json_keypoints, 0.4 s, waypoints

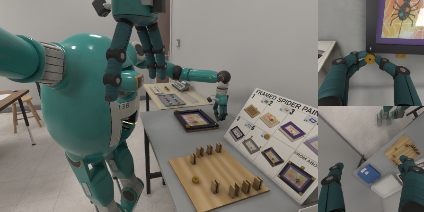R 370 -286 1195, 0 0 -100, 0 100 0, 126, tips 0 -75 146, 12 74 147, -12 74 147. L 450 431 828, 0 1 -100, -60 80 0, 16, tips 0 16 145, 12 -17 146, -12 -17 146. Base. Camera 529 -545 1264, -39 84 -37, 91 42 -1
{"right": {"points": [370.4, -286.4, 1314.9, 370.0, -359.3, 1194.8, 370.1, -213.2, 1195.0], "thumb": [0.0, -74.9, 145.6], "index": [11.5, 73.7, 146.7], "middle": [-11.5, 73.7, 146.7]}, "left": {"points": [450.0, 430.6, 947.9, 439.7, 445.8, 828.0, 461.2, 417.0, 827.9], "thumb": [0.0, 16.3, 144.7], "index": [11.5, -16.7, 145.9], "middle": [-11.5, -16.7, 146.5]}, "base": [0.0, 0.0, 0.000]}

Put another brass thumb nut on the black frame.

{"right": {"points": [370.4, -286.5, 1314.9, 369.9, -359.5, 1194.9, 370.0, -213.4, 1195.0], "index": [11.5, 73.6, 146.8], "middle": [-11.5, 73.6, 146.8]}, "left": {"points": [449.9, 432.0, 943.1, 444.3, 441.5, 823.1, 456.9, 424.7, 823.1], "thumb": [0.0, 1.7, 138.7], "index": [11.5, -5.9, 141.9], "middle": [-11.5, -2.8, 141.5]}, "base": [-0.2, 0.0, 0.000]}
